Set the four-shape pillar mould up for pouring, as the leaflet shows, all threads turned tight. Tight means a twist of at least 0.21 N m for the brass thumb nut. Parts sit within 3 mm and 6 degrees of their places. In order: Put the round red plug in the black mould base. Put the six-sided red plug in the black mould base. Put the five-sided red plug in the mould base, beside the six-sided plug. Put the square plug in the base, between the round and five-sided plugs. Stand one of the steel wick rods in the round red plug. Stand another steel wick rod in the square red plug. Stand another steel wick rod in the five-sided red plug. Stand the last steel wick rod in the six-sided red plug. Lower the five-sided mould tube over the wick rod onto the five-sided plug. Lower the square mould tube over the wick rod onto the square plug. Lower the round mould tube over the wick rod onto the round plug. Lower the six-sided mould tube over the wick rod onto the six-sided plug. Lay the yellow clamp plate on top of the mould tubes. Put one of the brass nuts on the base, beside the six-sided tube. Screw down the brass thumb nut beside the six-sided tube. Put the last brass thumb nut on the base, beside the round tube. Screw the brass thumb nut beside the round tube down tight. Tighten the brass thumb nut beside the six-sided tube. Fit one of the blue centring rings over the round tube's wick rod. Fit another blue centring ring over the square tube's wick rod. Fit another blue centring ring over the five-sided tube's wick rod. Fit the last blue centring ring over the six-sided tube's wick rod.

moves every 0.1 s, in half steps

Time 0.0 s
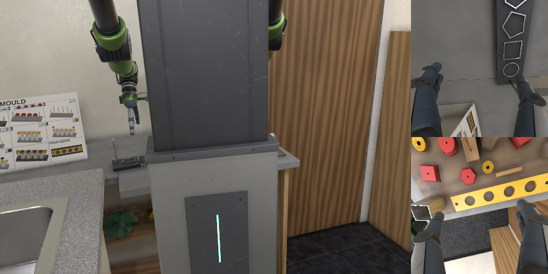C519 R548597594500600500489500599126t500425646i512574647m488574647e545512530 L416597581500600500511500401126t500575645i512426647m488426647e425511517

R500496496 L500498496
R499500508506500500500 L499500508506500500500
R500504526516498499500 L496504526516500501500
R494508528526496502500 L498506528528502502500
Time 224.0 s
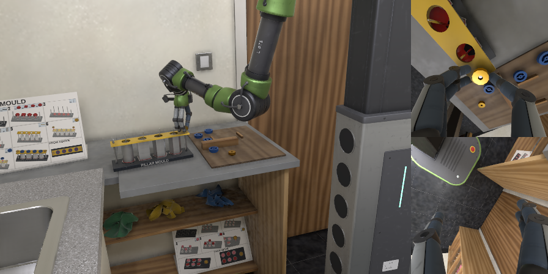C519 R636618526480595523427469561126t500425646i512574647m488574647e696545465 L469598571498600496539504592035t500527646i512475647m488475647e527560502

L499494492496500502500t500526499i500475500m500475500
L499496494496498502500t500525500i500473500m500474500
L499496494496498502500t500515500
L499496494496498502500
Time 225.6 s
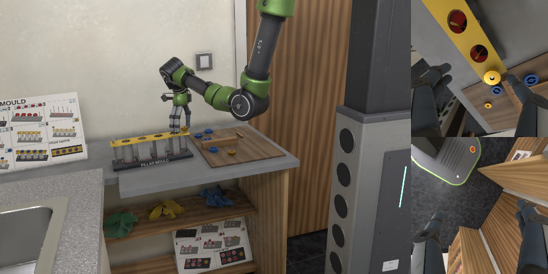C519 R636618526480595523427469561126t500425646i512574647m488574647e696545465 L467597567494599487537515592100t500559646i512442647m488442647e527560503

L499498490496500502500
L497498490496500502500
L499498492
hold
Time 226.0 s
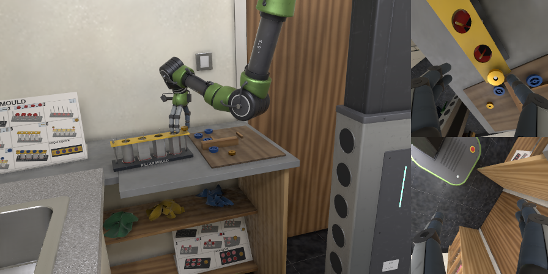C519 R636618526480595523427469561126t500425646i512574647m488574647e696545465 L467597565494599484536517592100t500559646i512442647m488442647e527560503

hold
hold
L499496492
L499494486498500500500
L510494475
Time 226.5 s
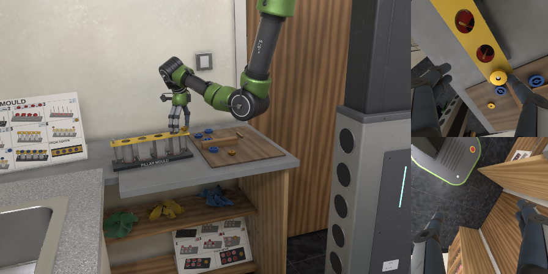C519 R636618526480595523427469561126t500425646i512574647m488574647e696545465 L467596564494598484536517592100t500559646i512442647m488442647e527560503

L521496464
L520498453
L509500445
L484500447
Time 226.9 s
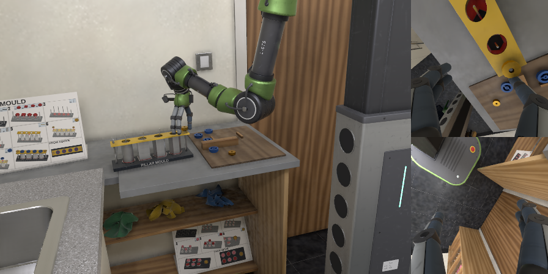C519 R636618526480595523427469561126t500425646i512574647m488574647e696545465 L469596558494598483536518591104t500563645i512442647m488442647e531561499

L465500457t500495501
L450498478
L442498503500498502500t500494501
L446500528
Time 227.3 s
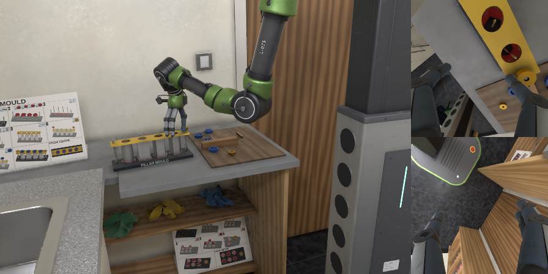C519 R636618526479595523427469561126t500425646i512574647m488574647e696545465 L462596554494598483537518591097t500556646i512442647m488442647e528561499

L464500545
L494500552t500502500
L518498550t500504500
L539498535t500504499
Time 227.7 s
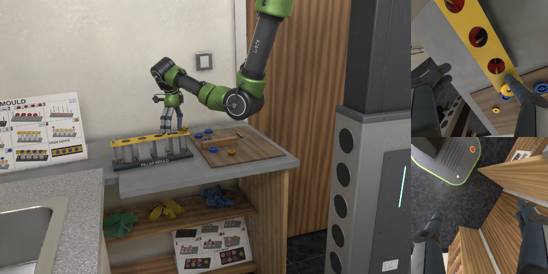C519 R636618526480595523427469561126t500425646i512574647m488574647e696545465 L459596561494598483536518592096t500555646i512442647m488442647e523559503

L553498518t500506499
L557498493
L553498470t500502500
L534498453
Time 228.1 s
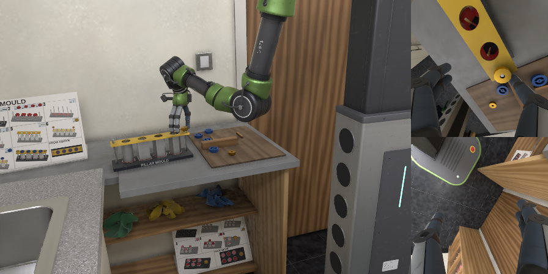C519 R636618526480595523427469561126t500425646i512574647m488574647e696545465 L468596561493598483536518592103t500562645i512442647m488442647e528560501

L513498445t500498500
L484500449t500497500
L463500459t500496500
L449500482
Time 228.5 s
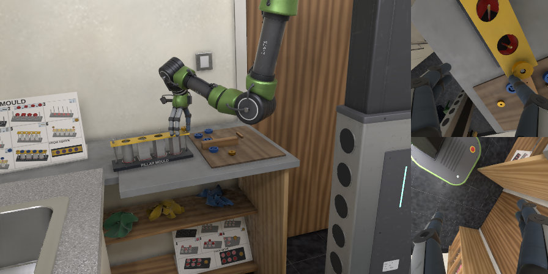C519 R636618526479595523427469561126t500425646i512574647m488574647e696545465 L468596554494598483537518591103t500562645i512442647m488442647e531562498

L444498503t500495501
L450498528
L466500545
L492500553t500503500
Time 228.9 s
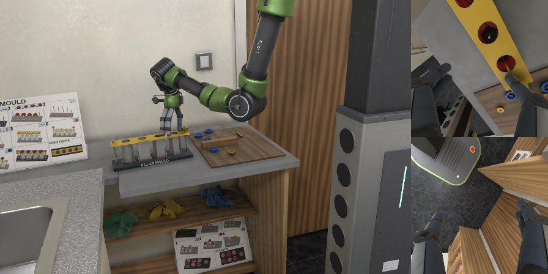C519 R636618526480595523427469561126t500425646i512574647m488574647e696545465 L460596556494598483536518591097t500556646i512442647m488442647e525560501

L516498551
L539498537t500505499
L554498521t500506499
L559498495t500506499
